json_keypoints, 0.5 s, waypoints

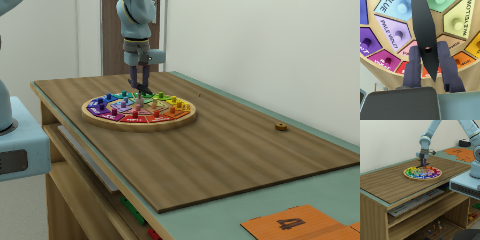R 475 143 856, 2 4 -100, 100 -2 2, 21. Base. Camera 3 -894 1126, 48 82 -31, 87 -50 4
{"arm": {"points": [472.2, 138.4, 975.7, 454.2, 143.1, 855.4, 495.2, 142.4, 856.2]}, "base": [0.0, 0.0, 0.000]}

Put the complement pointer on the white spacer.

{"arm": {"points": [471.2, 138.9, 962.3, 464.2, 142.1, 842.1, 484.6, 141.7, 842.6]}, "base": [0.0, 0.2, 0.000]}
